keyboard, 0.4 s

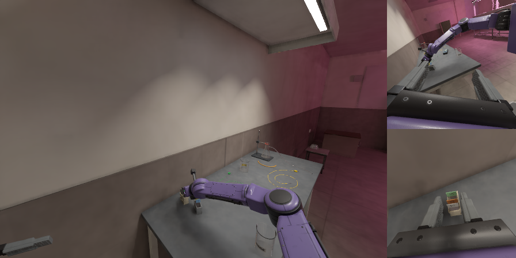R -44 534 734, -39 57 72, 88 0 47, 39. L -339 363 232, 91 7 41, 34 43 -83, 94. Base. Camera 1487, 0 23 97, 100 0 0

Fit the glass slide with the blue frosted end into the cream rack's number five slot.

R> d19 r32 s22 e4
